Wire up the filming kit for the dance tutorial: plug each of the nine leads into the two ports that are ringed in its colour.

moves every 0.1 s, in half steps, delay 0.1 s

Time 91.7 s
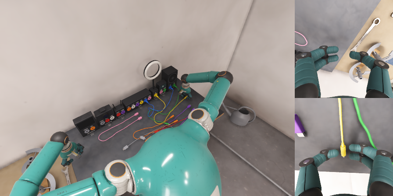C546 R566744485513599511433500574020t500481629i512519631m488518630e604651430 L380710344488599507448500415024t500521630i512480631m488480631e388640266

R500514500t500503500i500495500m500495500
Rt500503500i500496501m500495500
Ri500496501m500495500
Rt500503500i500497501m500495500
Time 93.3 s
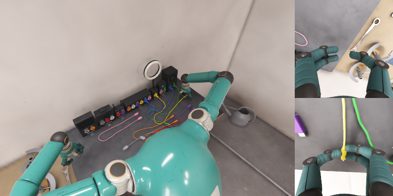C546 R566740485513598512431500573005t500488628i512510629m488510630e604651430 L380710344488599507447500415024t500521630i512480631m488480631e388640266

R433438473495466496500t500513492i500490495m500488494
R415448464494456495500i500489495
R401470457493448492500t500514491m500487493
R395490455493442492500
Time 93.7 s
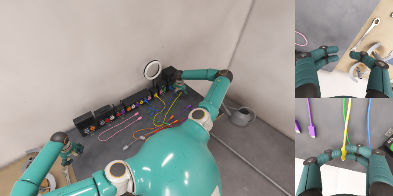C546 R550728478513598513414504551005t500488629i512510630m488510631e603648430 L380710344488599507448500415024t500521630i512480631m488480631e388640266

R392498451495438491500e442508539
R392500451495436491500e431504538
R394500452496436489500
R392502451498434490500
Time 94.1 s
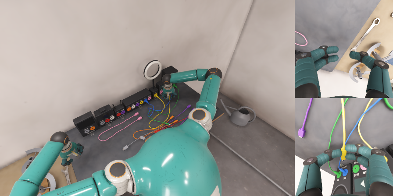C546 R527727467513598515401512506005t500488629i512510630m488510631e590649438 L380710344488599507448500415024t500521630i512480631m488480631e388640266

R392504451500436491500
R393502454500440491500
R394504452502446492500e399508521
R395510455503452493500
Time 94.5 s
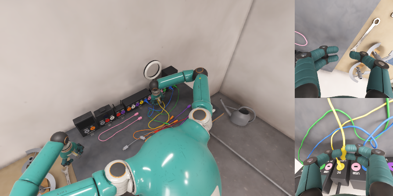C546 R504728457512597521410520461005t500488629i512510630m488510631e572653445 L380710344488599507448500415024t500521630i512480631m488480631e388640266

R408518465503462495500
R424522478502472496500
R451522497501484498500
R473516511
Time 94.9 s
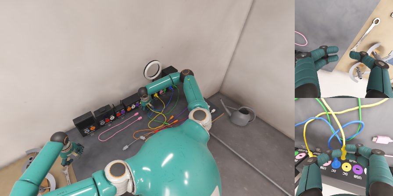C546 R485732450510596526425524439005t500488629i512510630m488510631e552656447 L380710344488599507448500415024t500521630i512480631m488480631e388641266

R488508512
R495504506
hold
R500500500
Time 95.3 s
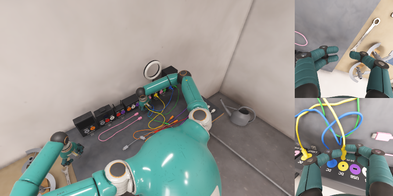C546 R482733452510596526425524438005t500488629i512510630m488510631e548658447 L380710344488599507447500415024t500521630i512480631m488480631e388641266

hold
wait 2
R494500513
R485502526498500499500
R482504529
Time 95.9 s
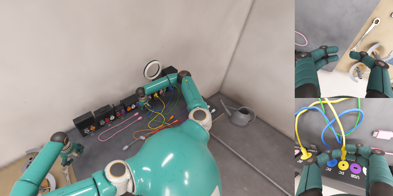C546 R482733454510596526425524438005t500488629i512510630m488510631e548658447 L380710344488599507448500415024t500521630i512480631m488480631e388641266

R484504524498500499500
R490508517
R492512512
R493510510
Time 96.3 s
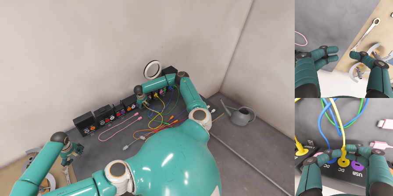C546 R478735459510596524425524438005t500488629i512510630m488510631e545660447 L380710344488599507448500415024t500521630i512480631m488480631e388641266

R493506510
R495502511
R496500509
R494500508e492494498
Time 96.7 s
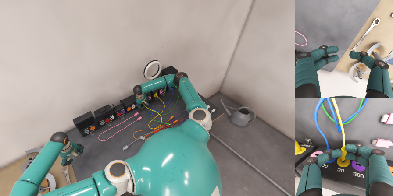C546 R477736461510596524425524438005t500488629i512510630m488510631e543661446 L380710344488599507448500415024t500521630i512480631m488480631e388641266

R493500510
R492498512
R492498512t500516489i500487492m500485491
R493498510t500517487i500486491m500484490
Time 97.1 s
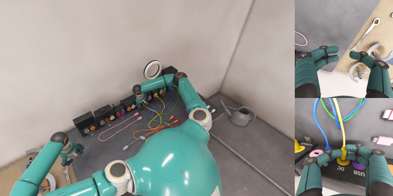C546 R476736462511596524425524438005t500488629i512510630m488510631e542660446 L380710344488599507448500415024t500521630i512480631m488480631e388640266

Rt500519486i500484490m500482489
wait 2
R492498512t500521484i500483489m500481488
R490498515i500482489m500480487
R490498515
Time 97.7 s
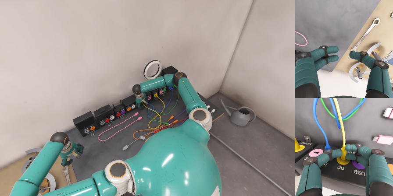C546 R476736463511596524425524438005t500488629i512510630m488510631e541660446 L380710344488599507448500415024t500521630i512480631m488480631e388640266

R491498514
hold
R492498512502500501500
R496498509
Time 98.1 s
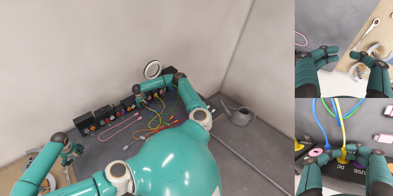C546 R475736463511597524425524438005t500488629i512510630m488510631e541661446 L380710344488599507447500415024t500521630i512480631m488480631e388640266

R498498504
R499498502
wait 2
R499500502
R500500500t500515488i500488492m500486491
Rt500503497i500499498m500498497
Rt500493500i500507500m500507499
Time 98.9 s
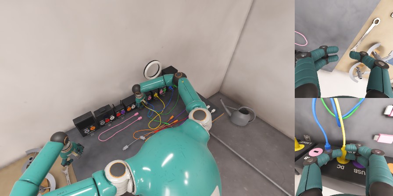C546 R475736463510596525425524438005t500488629i512510630m488510631e541660446 L380710344488599507448500415024t500521630i512480631m488480631e388640266

Rt500492501i500508501m500509500
Rt500492501i500508501m500509500
Rt500496500m500505500
R501496498t500499500i500501500m500501500
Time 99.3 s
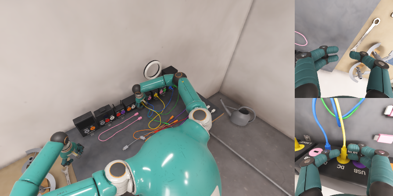C546 R475736463510596525425524438019t500481630i512517631m488517631e541661446 L380710344488599507448500415024t500521630i512480631m488480631e388640266

R502480490t500501500
R504462482500504500500t500499500i500501500m500501500
R515460469499520502500
R527468457498540504500
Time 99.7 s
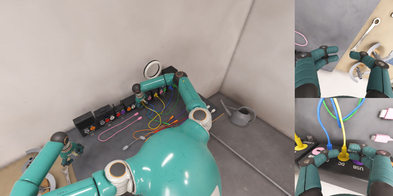C546 R476732461511596525424524439021t500480630i512519631m488519630e542658446 L380710344488599507447500415024t500521630i512480631m488480631e388640266

R537482455497558505500e522486501
R540494457497570505500e523490502
R541500460499574506500e523496502
R538502462501576507500
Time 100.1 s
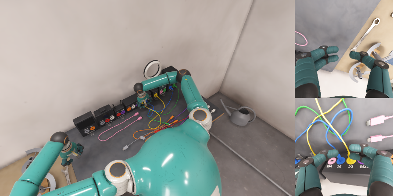C546 R483727452515597518406520473024t500479629i512520631m488520630e547655446 L380710344488599507448500415024t500521630i512480631m488480631e388640266

R536498466501578507500
R536502466501580507500
R533500467502578505500
R533500467504578506500e529492498
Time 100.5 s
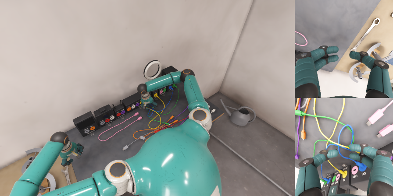C546 R492728444518598509406515530024t500479629i512520631m488520630e554656447 L380710344488599507448500415024t500521630i512480631m488480631e388641266

R533500467505580504500
R533500467505578504500
R532500469505578503500
R533500467506578501500
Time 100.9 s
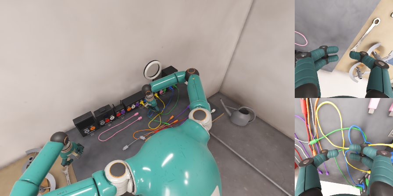C546 R499728437518598502437510577024t500479629i512520631m488520630e561655447 L380710344488599507448500415024t500521630i512480631m488480631e388640266

R534502465506578501500e533492496
R537506464506578501500e534490494
R540508462507578499500
R541510460505576498500
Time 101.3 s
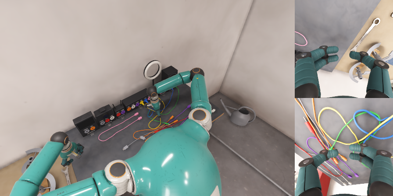C546 R507728429517599497490505599024t500479629i512520631m488520630e568653446 L380710344488599507448500415024t500521630i512480631m488480631e388641266

R539512461504566497500
R536514462504556497500
R529514472503536499500
R521512479501518498500
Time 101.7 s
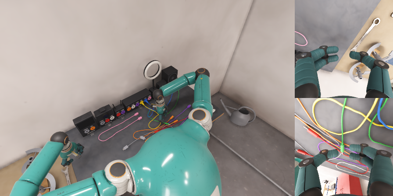C546 R515731420515599493539500592024t500479629i512520631m488520630e575654444 L380710344488599507448500415024t500521630i512480631m488480631e388641266

R512506488
R505502494
R503500499500500500500
hold
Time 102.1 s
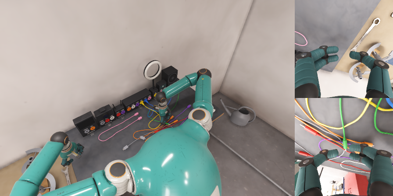C546 R518732417515598492547500588024t500479629i512520631m488520630e578654444 L380710344488599507448500415024t500521630i512480631m488480631e388641266

hold
hold
R505522503500496500500
R509542504500492500500
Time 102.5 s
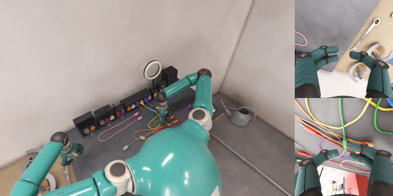C546 R518733418515599492547500588024t500479629i512520631m488520630e578654444 L380710344488599507448500415024t500521630i512480631m488480631e388641266

R507548503500492500500
R503540504t500505500i500495500m500496500e494516504
R500530500m500495500e492510503
R500522500t500505500i500495500
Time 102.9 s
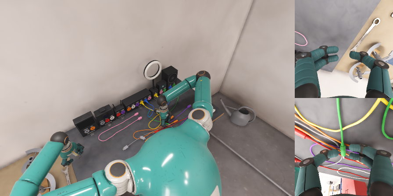C546 R520742418516598493543500590020t500481629i512518631m488518630e577659444 L380710344488599507448500415024t500521630i512480631m488480631e388641266

R500512500t500503500i500495500m500495500
R500504500t500503500i500495500m500495500
Ri500495500m500495500
Rt500498500i500494500m500495500
